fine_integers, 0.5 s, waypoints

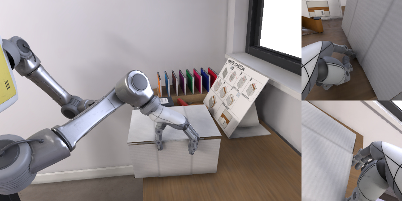R 777 -155 964, -1 1 -100, 100 -10 -1, 77, tips 11 5 134, 24 97 135, 7 98 135, -11 99 131. L 676 163 804, -6 -58 -81, -100 -1 8, 0, tips 27 -86 101, 38 -113 132, 5 -43 70, -11 -40 63. Base. Camera 767 -741 1365, -8 92 -38, 99 5 -9
77715,-15548,96435,-23195,-21068,8,7664,1109,458,13357,2442,9712,13503,651,9772,13518,-1093,9938,13144,67583,16339,80372,18706,-18020,5187,0,2734,-8570,10122,3827,-11288,13249,535,-4327,7019,-1091,-4033,6295,0,0,0

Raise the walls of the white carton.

77191,-5839,96310,-23272,-21009,-50,7930,1111,320,13354,2450,9766,13501,650,9834,13519,-1193,9939,13144,67477,16500,80525,18369,-18125,5285,0,2765,-8556,10215,3730,-11859,13090,561,-4329,6945,-1088,-4035,6287,8,7,-2
